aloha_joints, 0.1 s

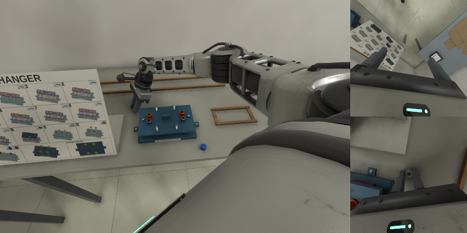R joints 67 31 -86 57 -76 58 -65, 559 -150 837, 6 46 -88, 99 -14 0, 21. L joints -21 141 39 63 132 -113 10, 411 368 1352, 0 0 -100, 0 100 0, 110. Torso joints 463. Base. Head -36 52. Camera 101 -44 1329, 50 -36 -79, -59 -81 0
[-0.374, 2.470, 0.673, 1.107, 2.307, -1.975, 0.173, 1.00, 1.164, 0.536, -1.505, 1.001, -1.330, 1.015, -1.141, 0.19, 0.463, 0.000, 0.000, 0.000, -0.630, 0.909]

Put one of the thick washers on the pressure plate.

[-0.373, 2.469, 0.673, 1.108, 2.308, -1.975, 0.173, 1.00, 1.194, 0.579, -1.506, 1.077, -1.338, 1.033, -1.094, 0.00, 0.464, 0.000, 0.000, 0.000, -0.630, 0.909]
